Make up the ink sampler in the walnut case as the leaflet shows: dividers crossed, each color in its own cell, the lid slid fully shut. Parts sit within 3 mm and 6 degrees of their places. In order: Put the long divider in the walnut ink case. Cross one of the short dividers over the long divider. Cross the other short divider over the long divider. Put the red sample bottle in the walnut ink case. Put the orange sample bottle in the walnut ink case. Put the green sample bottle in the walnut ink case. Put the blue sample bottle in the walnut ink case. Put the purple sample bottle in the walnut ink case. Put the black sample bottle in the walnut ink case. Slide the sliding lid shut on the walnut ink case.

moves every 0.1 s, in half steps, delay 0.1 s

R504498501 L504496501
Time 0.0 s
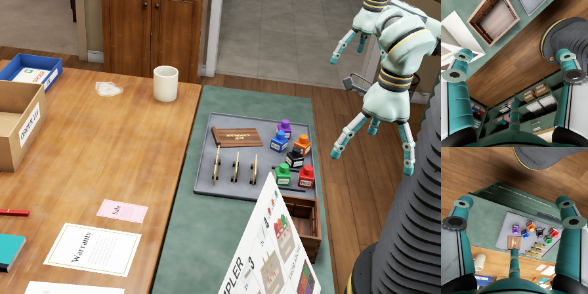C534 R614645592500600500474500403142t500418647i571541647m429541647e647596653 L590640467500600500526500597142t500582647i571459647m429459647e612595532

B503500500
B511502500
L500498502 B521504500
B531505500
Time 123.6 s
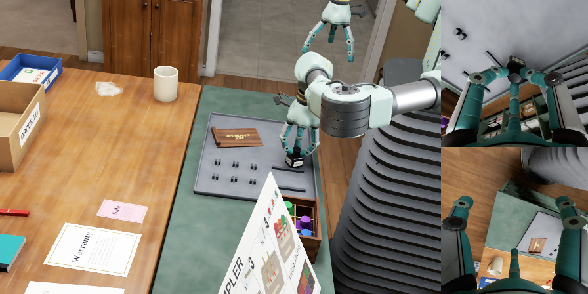C534 R600653627500600500474500403142t500418647i571541647m429541647e632604689 L571693542500600500522500598022t500519647i516491647m483490647e574622473

L502498498500508502500t500495498i494503497m505503498
L502494498500506500500t500487493i484509490m515509491
L502474498500504500500t500480489i476514483m524513484
L502446498500504500500t500479488i475515482m526514482
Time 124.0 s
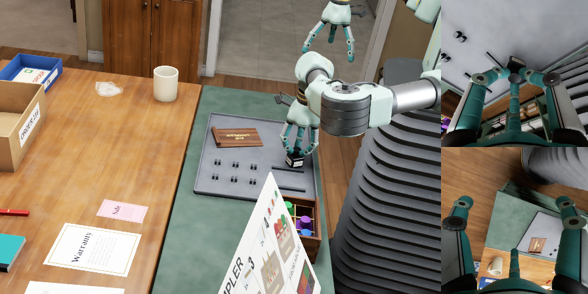C534 R600653627500600500474500403142t500418647i571541647m429541647e632604689 L571693542500600500526500597018t500517647i514492647m484491647e574622473

L501412496500508500500
L501388486500516500500
L499388455500522500500
L497404420500526500500m525515483
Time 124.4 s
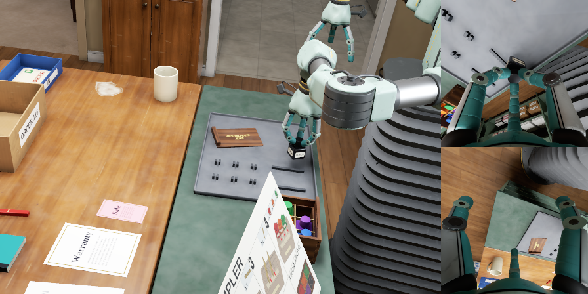C534 R600653627500600500474500403142t500418647i571541647m429541647e632604689 L571682542500600500530500595017t500516646i514492646m485491646e574615472

L498438385500528500500
L496466365500528500500
L494486352500530500500
L495494350500530498500
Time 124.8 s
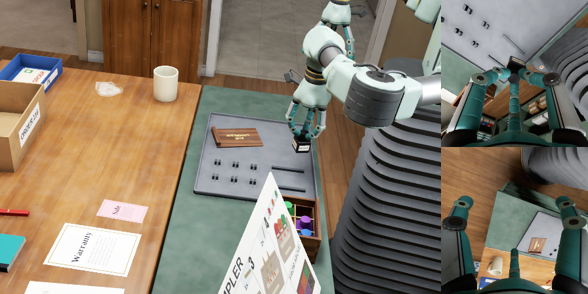C534 R600653627500600500474500403142t500418647i571541647m429541647e632604689 L570671527499600500543500590017t500516646i514492646m485491646e583607458

L495496350498530498500
L495498350498530500500
L494500352498530500500
L495502358500528500500
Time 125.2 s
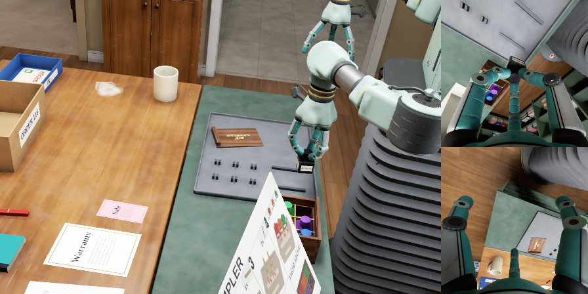C534 R600653627500600500474500403142t500418647i571541647m429541647e632604689 L568670504500600500557500582017t500516646i514492646m485491646e599608440

L497512381500524500500
L500520408500520500500
L501520443498514502500
hold
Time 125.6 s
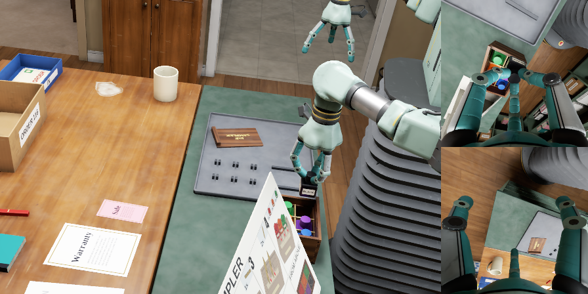C534 R600653627500600500474500403142t500418647i571541647m429541647e632604689 L568672484500600501568499574017t500516646i514492646m485491646e614612430

hold
hold
hold
hold
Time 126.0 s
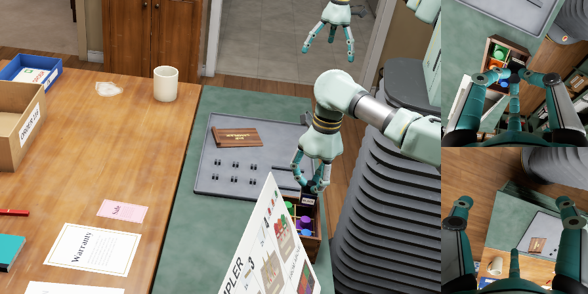C534 R600653627500600500474500403142t500418647i571541647m429541647e632604689 L567674480500600500570500571017t500516646i514492646m485491646e616613429

hold
L502496502
L501494504
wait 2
L504496503
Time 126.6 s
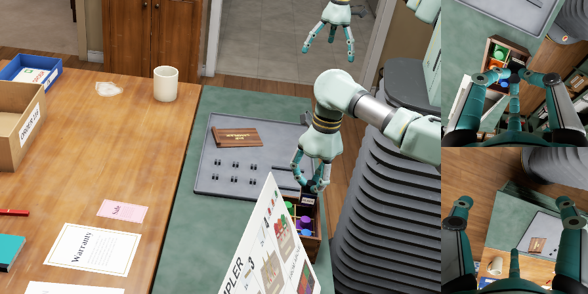C534 R600653627500600500474500403142t500418647i571541647m429541647e632604689 L567674481500600500570500571017t500516646i514492646m485491646e616613429

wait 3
L502514502498496502500
L502530502498494502500
L502542502498494502500
L502544500
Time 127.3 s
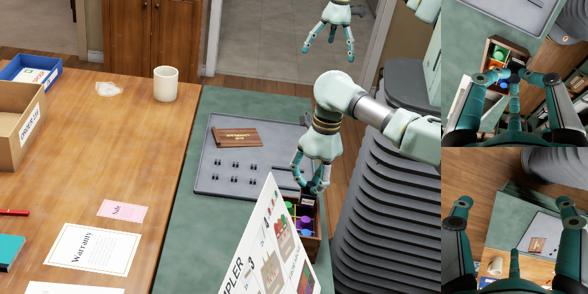C534 R600653627500600500474500403142t500418647i571541647m429541647e632604689 L567676481499600499569501572017t500516646i514492646m485491646e615613429

L502542500
L502542500
L502542500500500498500
L500542500503500494500
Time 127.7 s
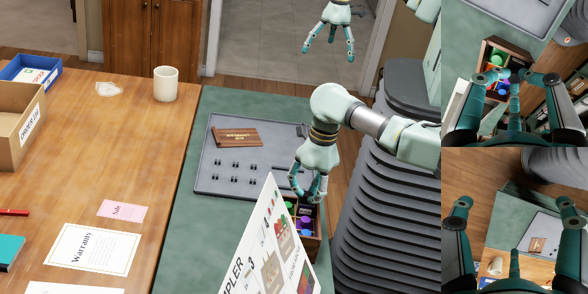C534 R600653627500600500474500403142t500418647i571541647m429541647e632604689 L567683481499600499568502573017t500516646i514492646m485491646e615615430

L498540500505500493500
L498538498506500491500
L498526498t500481489i474514482m525516482
L500514500503500496500
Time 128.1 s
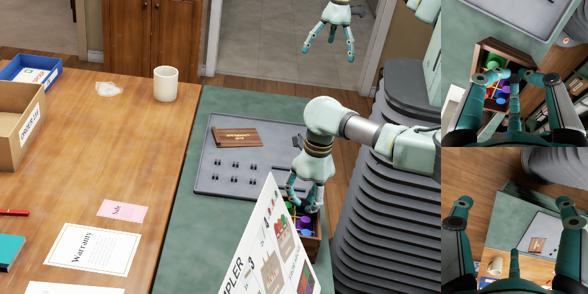C534 R600653627500600500474500403142t500418647i571541647m429541647e632604689 L567690480503600501568498573017t500516646i514492646m485491646e613616430

hold
Lt500480489i476513483
hold
hold
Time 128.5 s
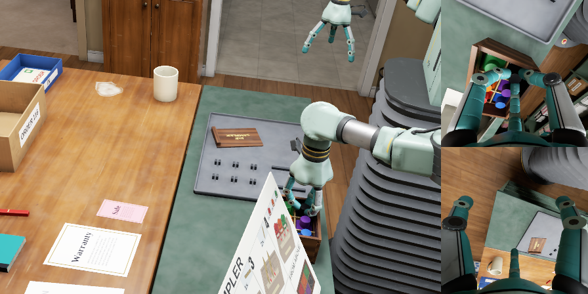C534 R600653627500600500474500403142t500418647i571541647m429541647e632604689 L567692480504600502568496573017t500517646i513492646m484492646e613616431

hold
L502500500500498500500t500484492i480511488m521512487
L502500500500494500500t500494497i492504496m509505496
Lt500501500i501500500m499500500
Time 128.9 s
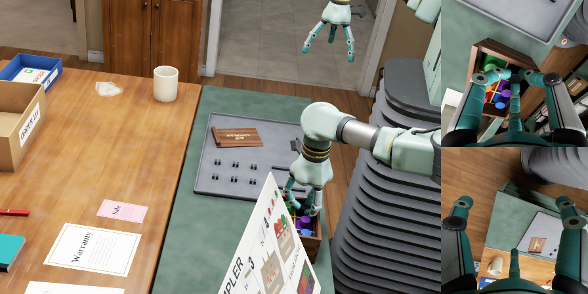C534 R600653627500600500474500403142t500418647i571541647m429541647e632604689 L567692481504600502568496574017t500517646i513492646m484492646e613616431

L502496500498492498500t500502500i502499500m499499500
Re500500500 L502476500t500502500i502498500m498499500e495488503
L500454502
L496438511500490500500
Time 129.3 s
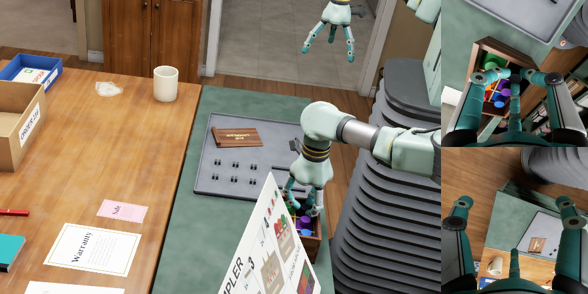C534 R600653627500600500474500403142t500418647i571541647m429541647e632604689 L567691480505600502565496576022t500520646i515492646m482491647e613616431

L491438523500482500500i502499500
L482452539500470500500t500501500i502499500m500499500
L473466556500458500500i502499501
L461482576498444498500t500501500m500499500
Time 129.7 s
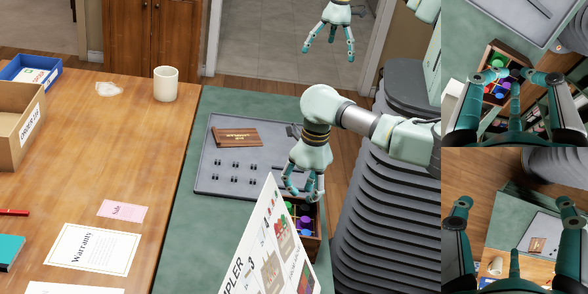C534 R600653627500600500474500403142t500418647i571541647m429541647e632604689 L565682484504600503557496582025t500520646i517490646m481490647e611614431

L451492592498432498500
L442496609498422500500i501499500
L438500620498414500500
L434500628500408500500
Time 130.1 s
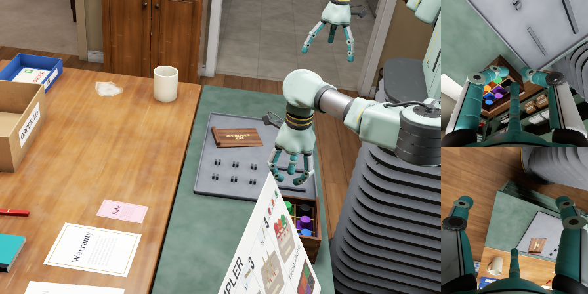C534 R600653627500600500474500403142t500418647i571541647m429541647e632604689 L557681498504600503524496597026t500521646i518489647m481490647e600612440

L433500632500404500500
L431500631498402500500e408508614
L431500631498402500500e413510623
L430502631498402500500
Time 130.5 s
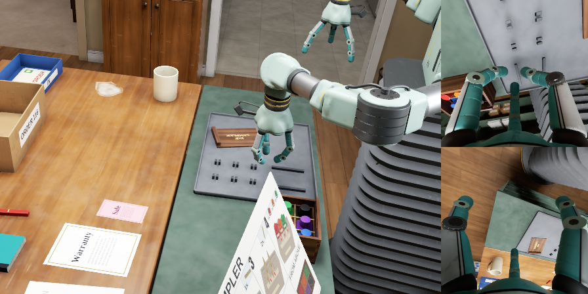C534 R600653627500600500474500403142t500418647i571541647m429541647e632604689 L546682517503600504474497597027t500521646i519489647m481490647e585613455

L431502631498402502500
L431502631498402502500
L431500631496402501500
L431500631496402499500
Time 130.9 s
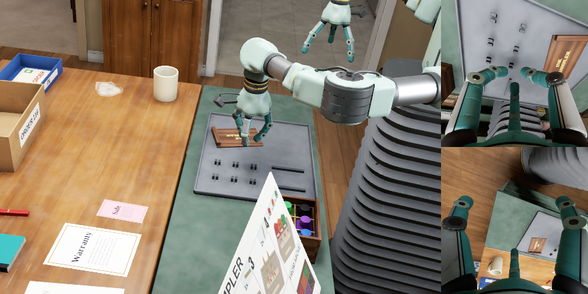C534 R600653627500600500474500403142t500418647i571541647m429541647e632604689 L534682538502600504429498571027t500521646i519489647m481490647e573615474

L431502631496404499500
L435504626496408501500
L440512617496412501500
L453530593498422502500
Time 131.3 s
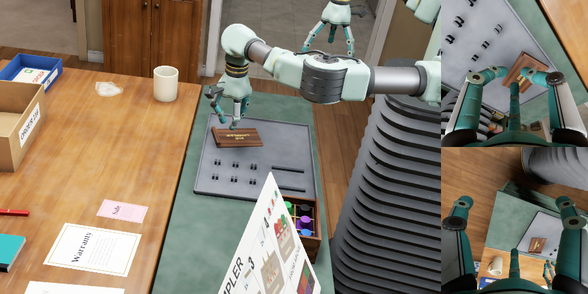C534 R600653627500600500474500403142t500418647i571541647m429541647e632604689 L523683558501600502404501527027t500521646i519489647m481490647e566617498

L467546567498430502500
L482556537498442502500
L493556517498454502500
L499540504498470502500
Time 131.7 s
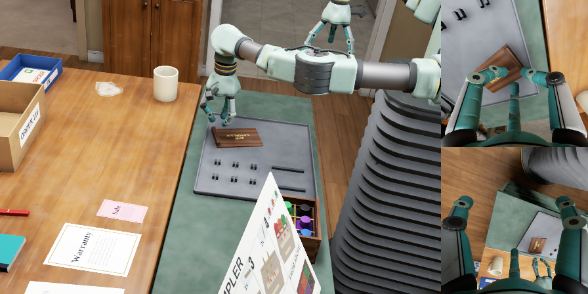C534 R600653627500600500474500403142t500418647i571541647m429541647e632604689 L517690568501600500400501490027t500521646i519489647m481490647e566622516

hold
L502506498
hold
hold
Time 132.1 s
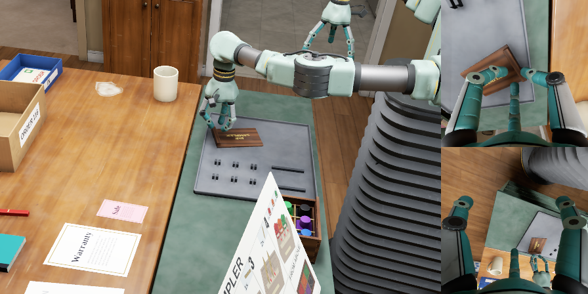C534 R600653627500600500474500403142t500418647i571541647m429541647e632604689 L517694569500600500402500480027t500521646i519489647m481490647e566626519

hold
hold
hold
L503498494
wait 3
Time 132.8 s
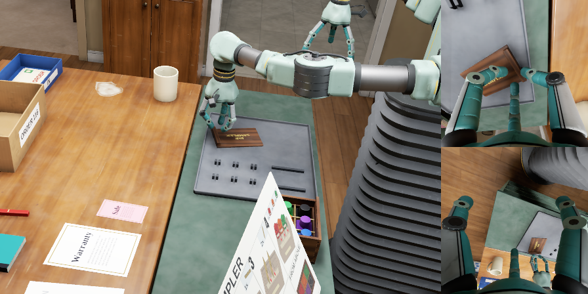C534 R600653627500600500474500403142t500418647i571541647m429541647e632604689 L517694568500600500402500481027t500521646i519489647m481490647e566626519

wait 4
L503510496t500504500i502499500m497498500
L501524496
L503534496i502499500
L504536499
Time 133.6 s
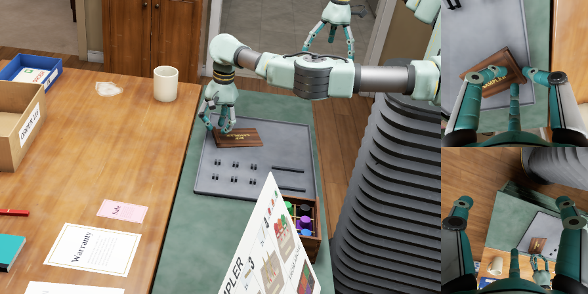C534 R600653627500600500474500403142t500418647i571541647m429541647e632604689 L517696568500600500402500481032t500524646i520488647m479488647e566627519

L512526500
L518514502
L518504502
L516500499
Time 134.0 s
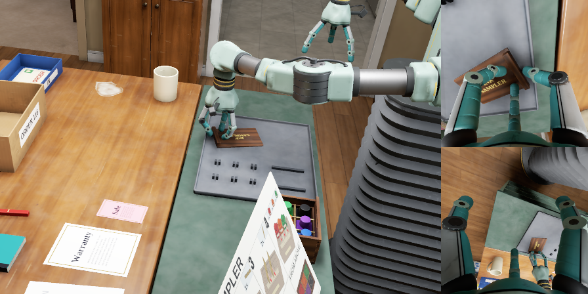C534 R600653627500600500474500403142t500418647i571541647m429541647e632604689 L518701568500600500402500481033t500525646i521488647m478488647e567630519

L509506498
L503512496
L501512496
hold
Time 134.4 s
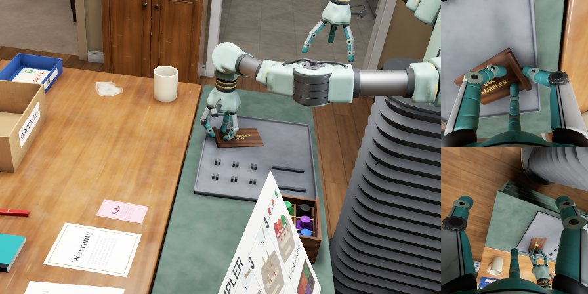C534 R600653627500600500474500403142t500418647i571541647m429541647e632604689 L519702568500600500402500481033t500525646i521488647m478488647e567630518

L502502498
hold
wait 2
Lt500492500i493504500m507504500
Lt500498499i497502499m503502499
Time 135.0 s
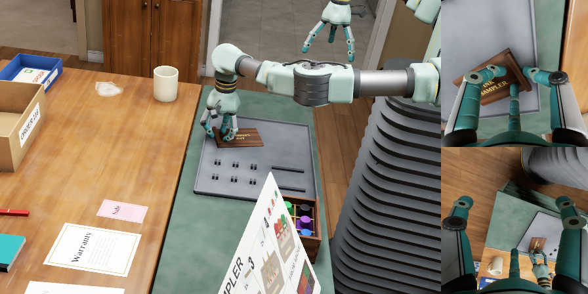C534 R600653627500600500474500403142t500418647i571541647m429541647e632604689 L519702569500600500402500481033t500525646i521488647m479488646e567631518

Lt500490495i486508493m514508493
Lt500482490i477513485m522513485
Lt500476487i473516480m527515480
Li483513487m517512487
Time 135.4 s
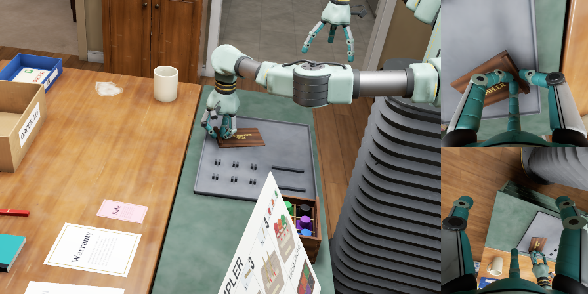C534 R600653627500600500474500403142t500418647i571541647m429541647e632604689 L519703569501600500402500481007t500517643i506494640m494494640e567631518

L502482498i483512487m517512487
L502458498t500480489
L502440498502504500500i483513486
L504436499500514500500
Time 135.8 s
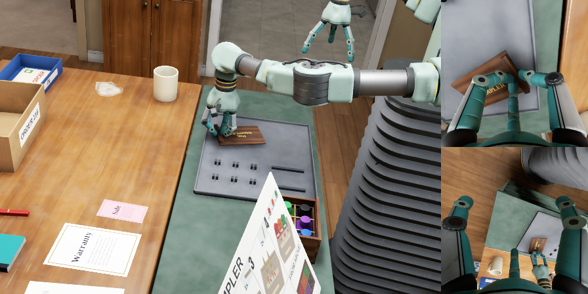C534 R600653627500600500474500403142t500418647i571541647m429541647e632604689 L519700569500600500402500481006t500516643i505493640m494494640e567630518

L503438496500526500500
L505440497500540500500
L510436492500556500500
L520432483500568500500
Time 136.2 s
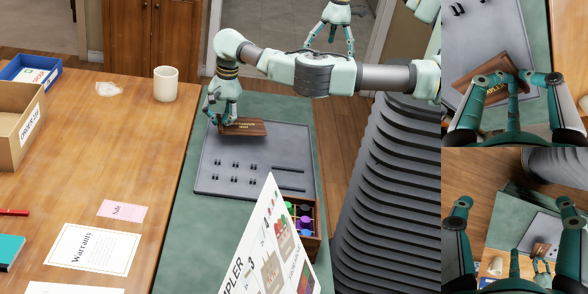C534 R600653627500600500474500403142t500418647i571541647m429541647e632604689 L519691568500600500400500495006t500516643i505493640m494494640e566624516

L534436470500580498500
L552448453500590498500
L564466441500598498500
L574480433500602498500
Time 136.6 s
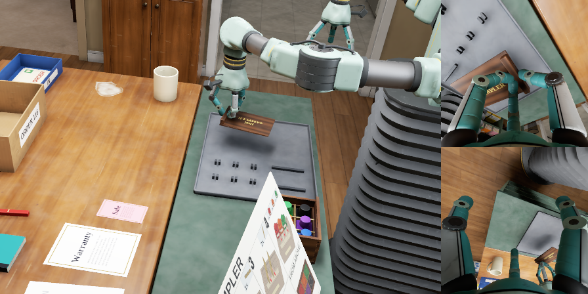C534 R600653627500600500474500403142t500418647i571541647m429541647e632604689 L524682564500600500407500537006t500516643i505493640m494494640e566616509

L577490429500602500500
L579496430500602498500
L579496430500602498500
L579498432500602498500
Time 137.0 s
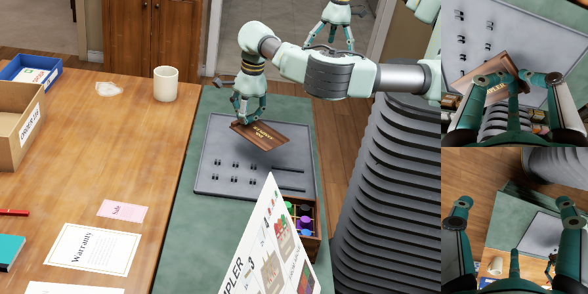C534 R600653627500600500474500403142t500418647i571541647m429541647e632604689 L535681554500600500440500580006t500516643i505493640m494494640e567612493

L576498433500598498500
L571498439500592500500
L564496445500582500500
L554498454500570500500
